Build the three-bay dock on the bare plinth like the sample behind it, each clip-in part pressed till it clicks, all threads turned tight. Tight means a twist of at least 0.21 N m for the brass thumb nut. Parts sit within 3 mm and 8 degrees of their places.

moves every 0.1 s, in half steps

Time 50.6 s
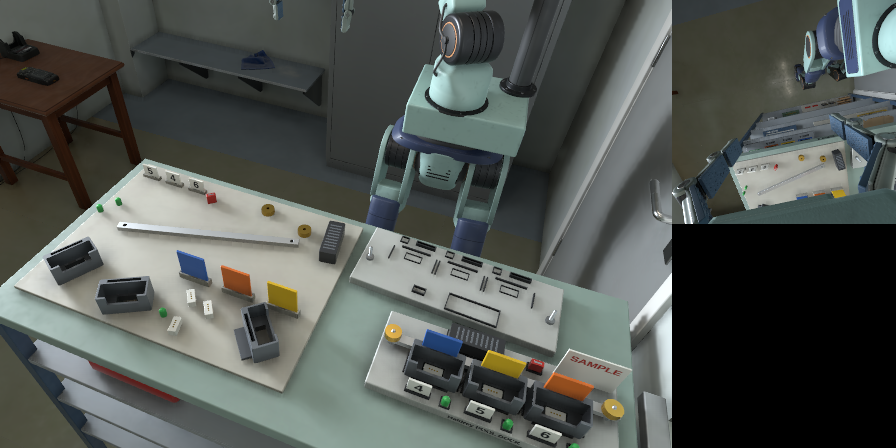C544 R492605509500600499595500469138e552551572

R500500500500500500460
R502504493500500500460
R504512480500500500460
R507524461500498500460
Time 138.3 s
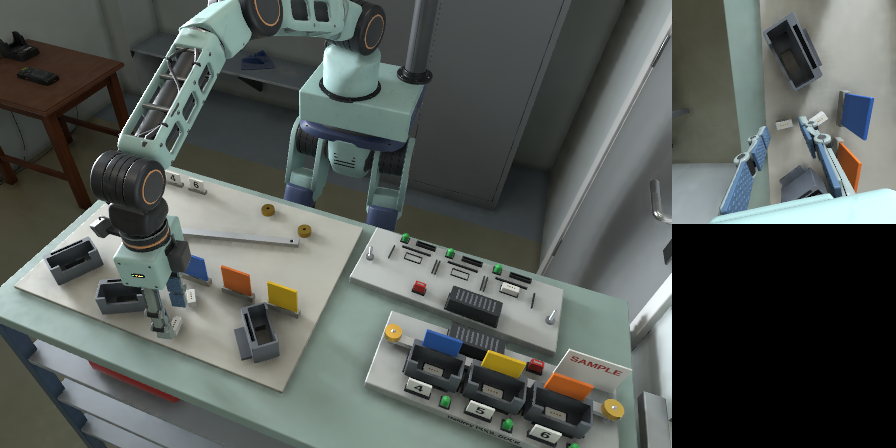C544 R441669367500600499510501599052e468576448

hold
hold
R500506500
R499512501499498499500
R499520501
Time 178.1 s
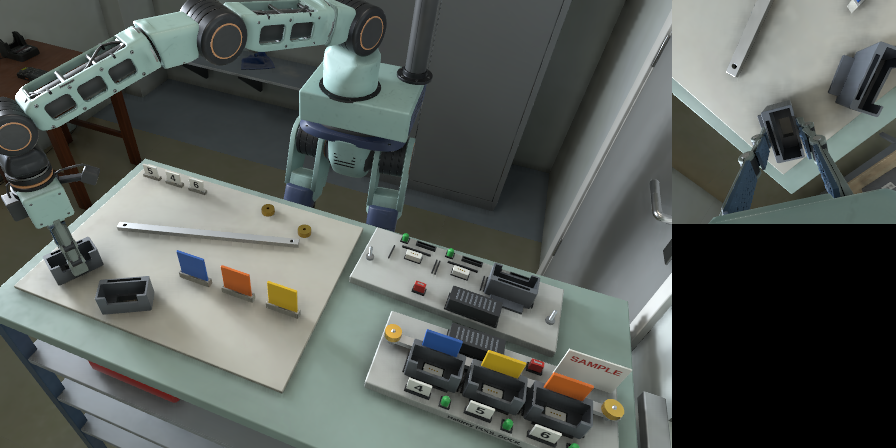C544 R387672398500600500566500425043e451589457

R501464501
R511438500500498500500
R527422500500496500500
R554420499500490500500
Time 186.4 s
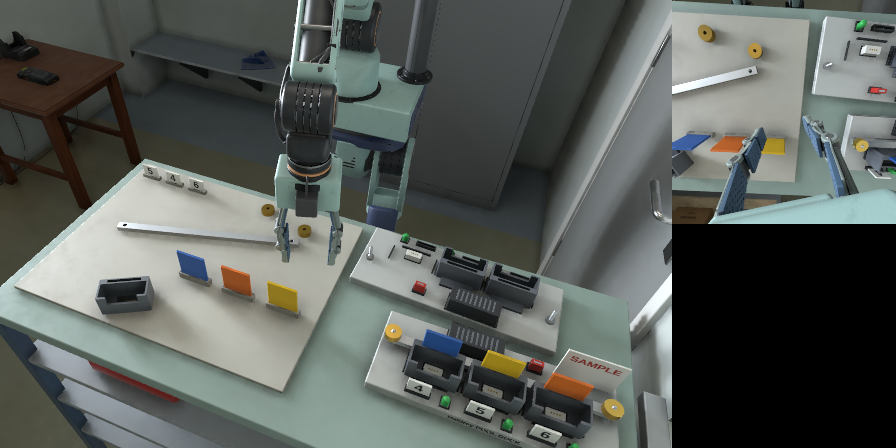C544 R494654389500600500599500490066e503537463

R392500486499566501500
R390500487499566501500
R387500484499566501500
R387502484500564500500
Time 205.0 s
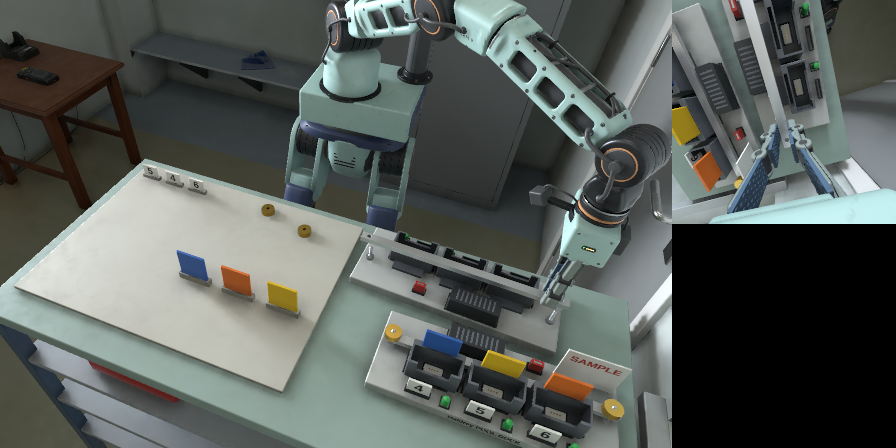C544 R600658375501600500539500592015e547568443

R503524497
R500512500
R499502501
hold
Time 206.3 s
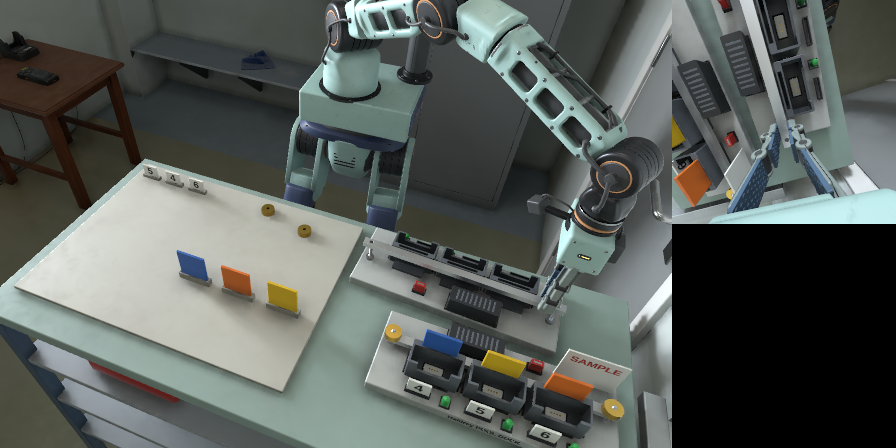C544 R601663377500600500540500592015e548569443

hold
R500500503
hold
R501504501
R500508500
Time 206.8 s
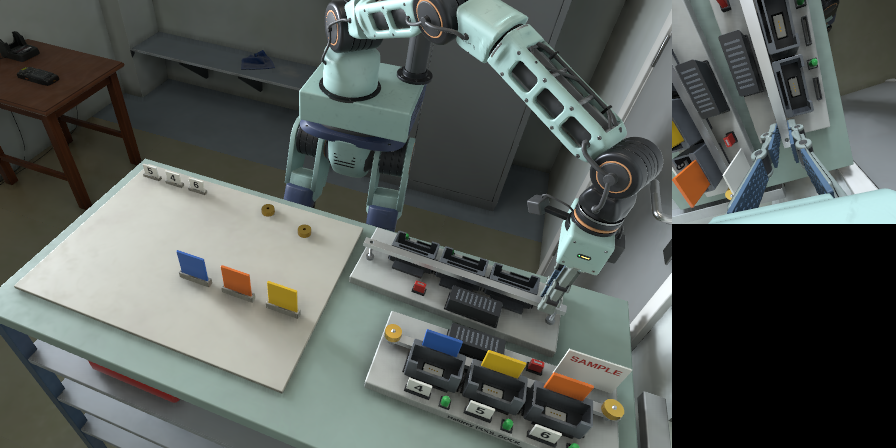C544 R601664377500600500540500592015e548569443

R499512501
R499510501
R499506501
hold
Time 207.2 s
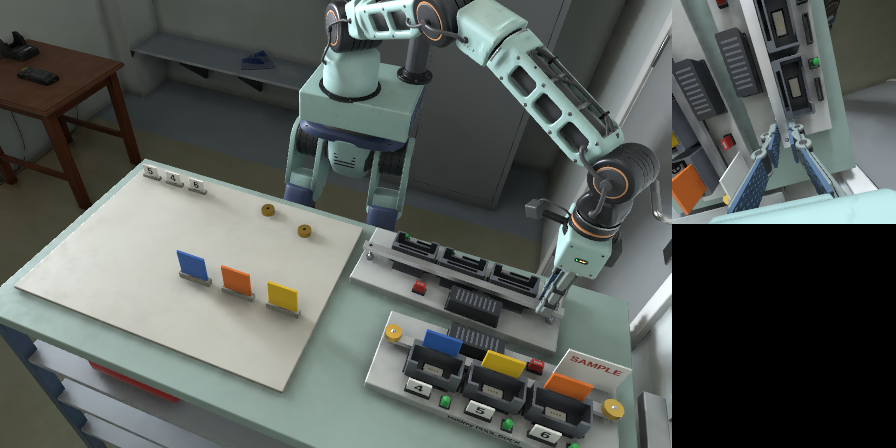C544 R601666377500600500540500592015e548570443

R500500500
hold
hold
R500506500
R499512501
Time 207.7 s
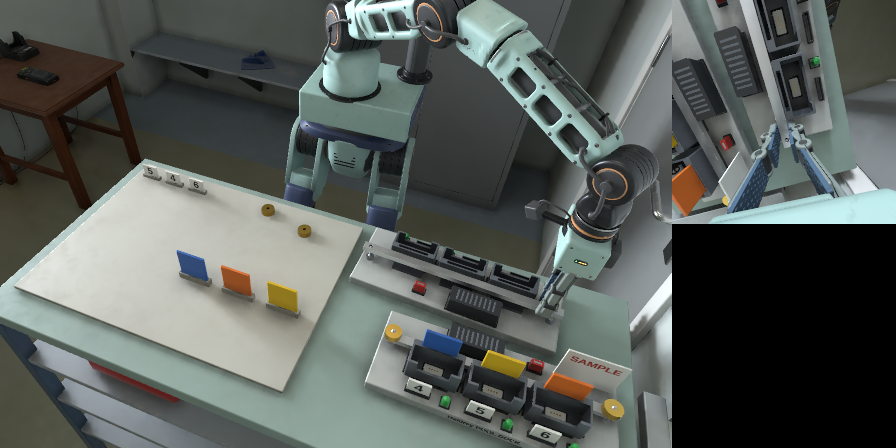C544 R601667377500600500540500592015e549570443

R499516501
R500516500
R500514500
R501510501
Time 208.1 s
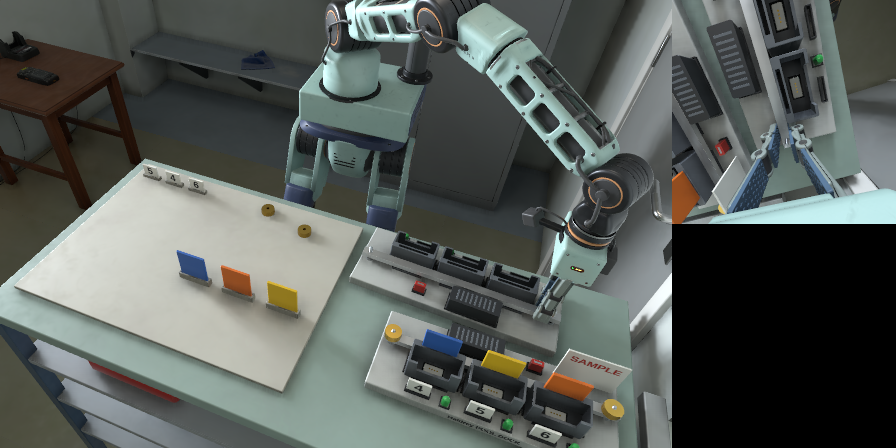C544 R601670377500600500540500592015e549572442

R500504503
hold
hold
R500502500500500500510
hold
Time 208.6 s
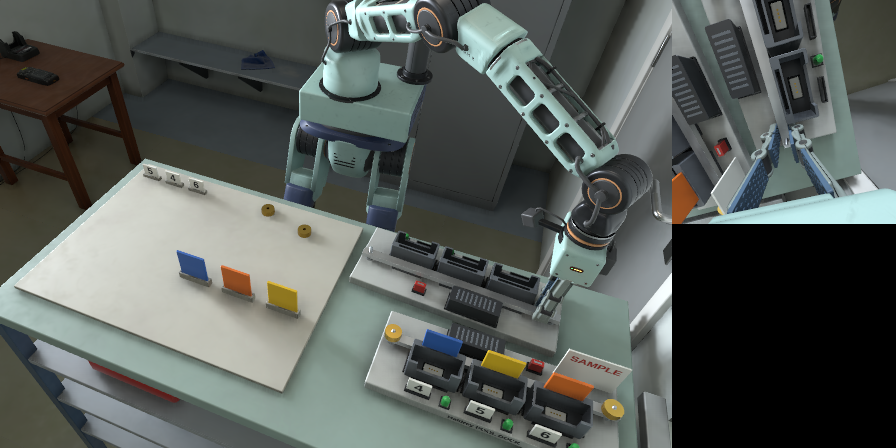C544 R601670377500600499540500592015e549572442

hold
R500500500
R500490500
R500476500
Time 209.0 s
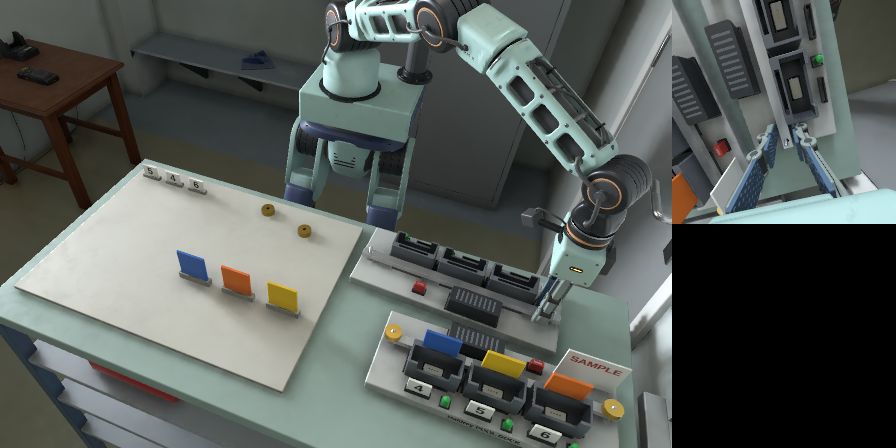C544 R601670377500600500540500592026e549572442

R497454500
R493432504
R471430513500498500500
R435452530501494501500
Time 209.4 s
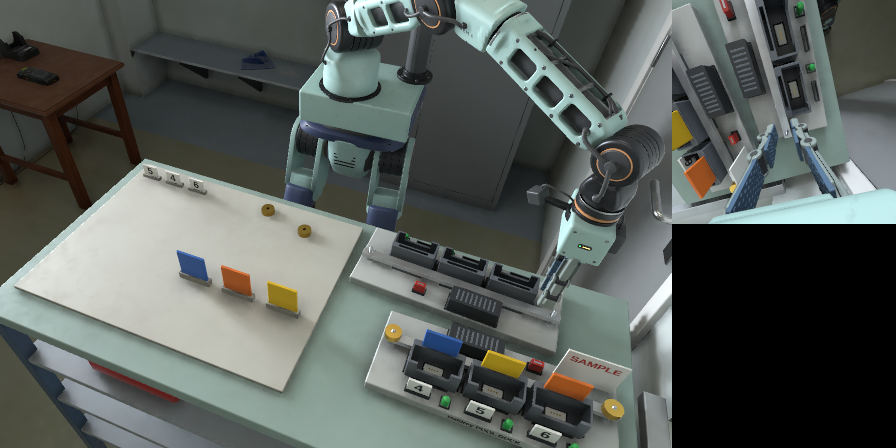C544 R599658379500600499539501592026e546564445

R409474540501492501525
R401488546500492500500
R402494547501490499500
R402498547503490500500
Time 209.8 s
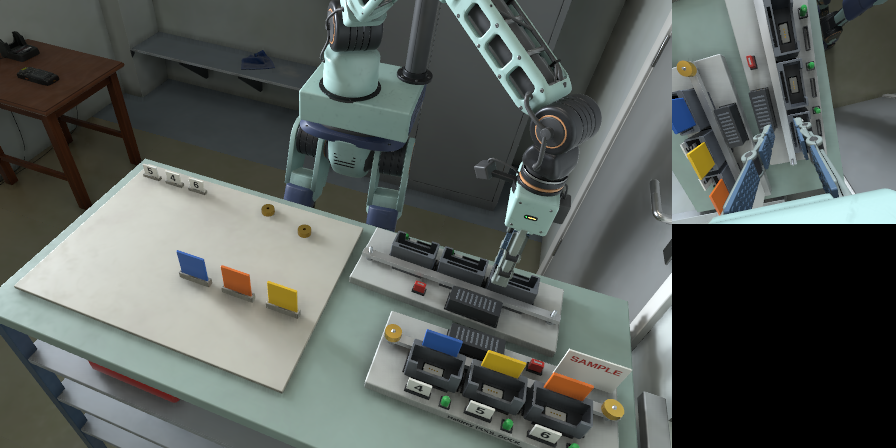C544 R578654388500600499533501594043e531547453

R403500546503490500500
R403500546501488501500e439458537
R402498547501486501500
R401498546501486501500
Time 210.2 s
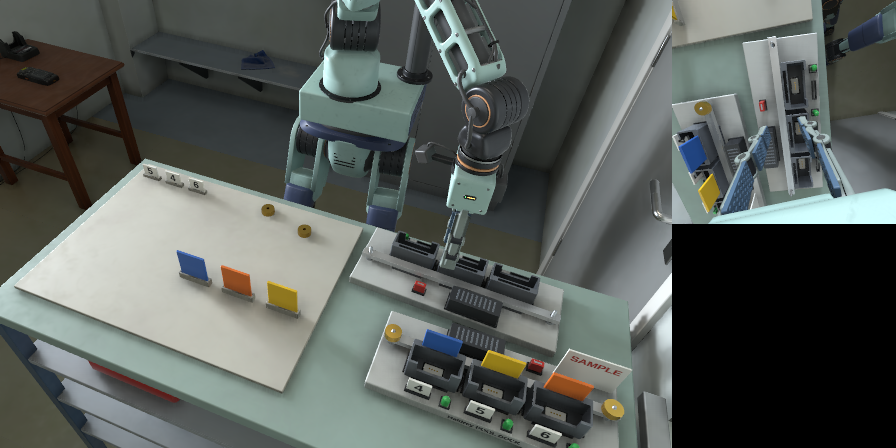C544 R557654398500600499524501597051e518537462

R403500546503488500500
R403500546503488500500
R403500546500488500500
R402500547500486500500
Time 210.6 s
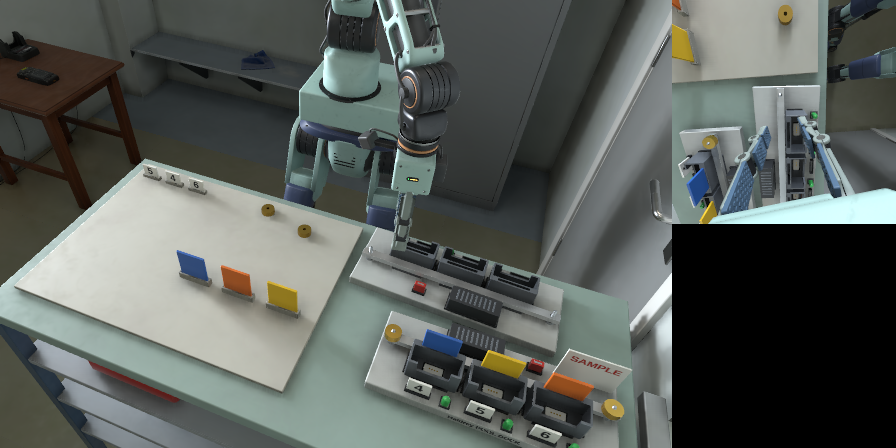C544 R535654407500600499515501599051e509530473

R403500546501488501500
R402502544501488501500
R403506546501490501500
R405512544501490501500
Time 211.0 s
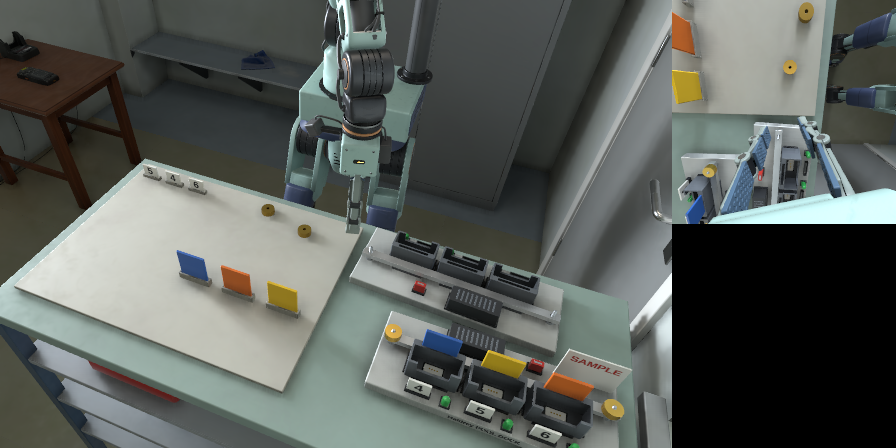C544 R514655417500600499506501600051e502526482

R409522543501492501500
R415534540500492500500
R432544530
R455550519501498501500
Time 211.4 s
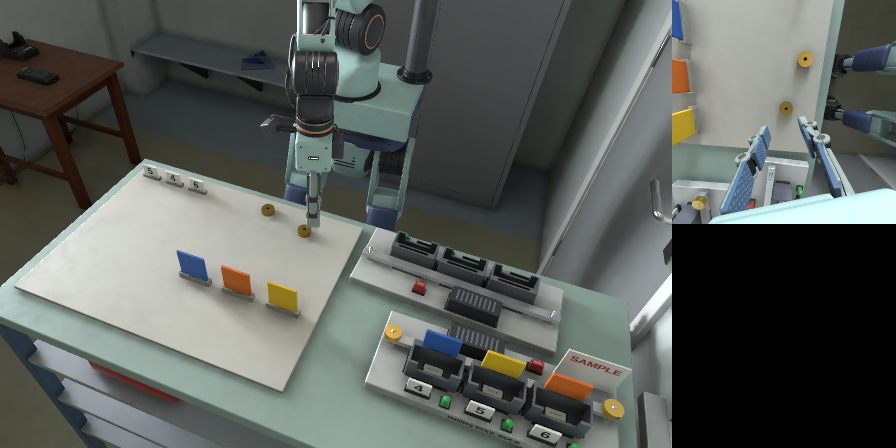C544 R496662425501600498501501600051e496526485

R477546510501498501500
R491534505
R497520503
hold
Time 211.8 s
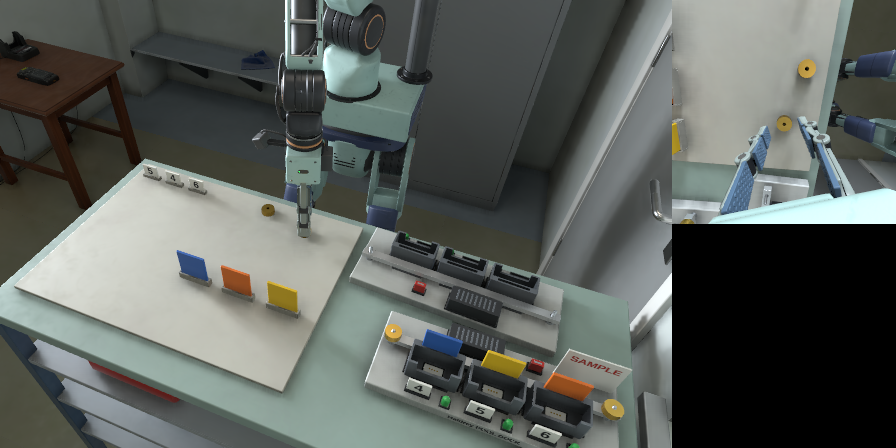C544 R493669427500600499500501600051e493529480

R500502500
hold
hold
hold
R500506500
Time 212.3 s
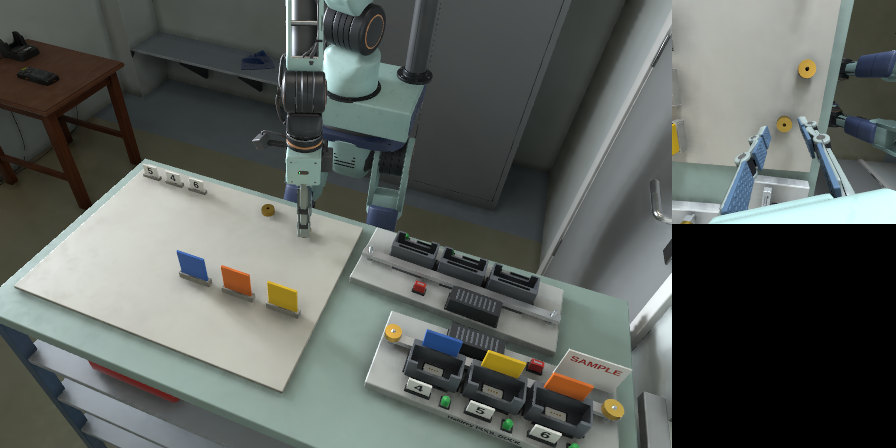C544 R493670427500600499500501600051e493529480

R499512501
R499518501
R500522500
R500518500
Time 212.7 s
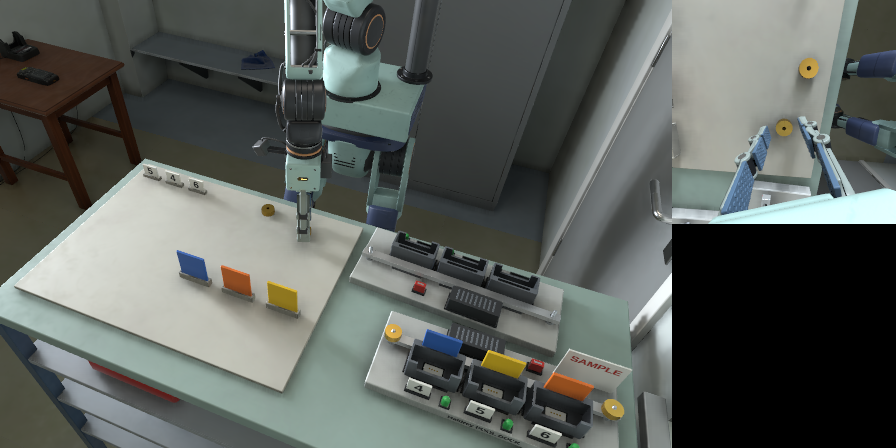C544 R493674427500600499500501600051e492531478

R500512500
hold
hold
R500500500500500500460
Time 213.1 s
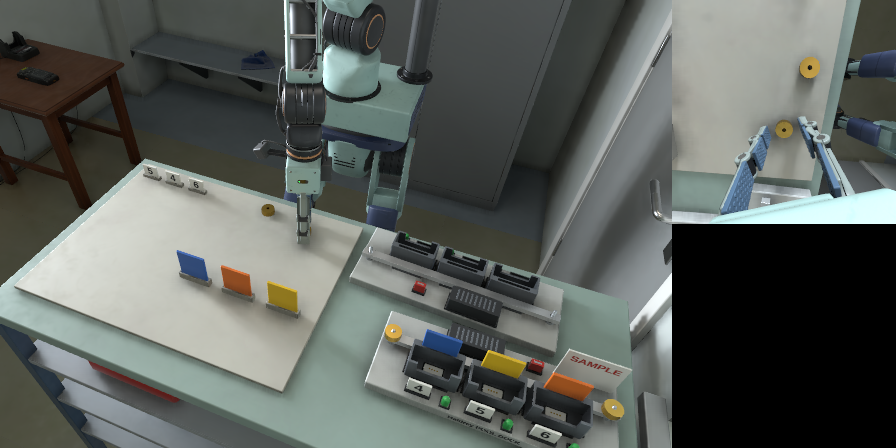C544 R493675427500600499500501600051e491532476

R500500500500500500460
R500500500500500500460
R500498500500500500460
hold
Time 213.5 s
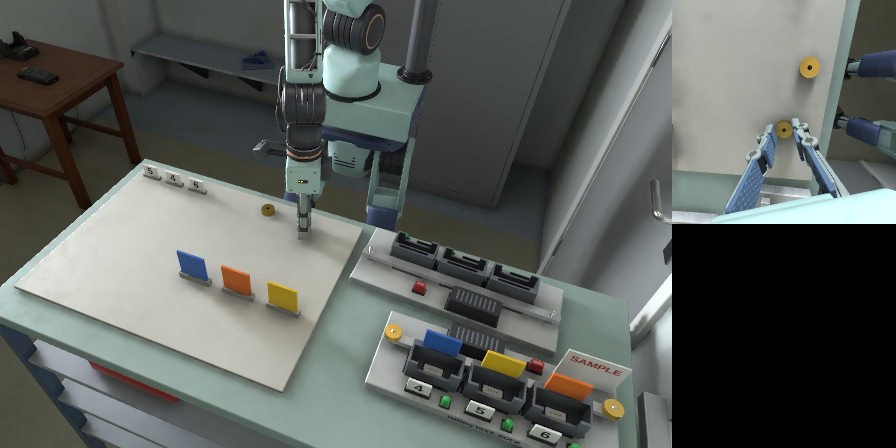C544 R493675427500600499500501600027e491532476

hold
hold
hold
R500484500
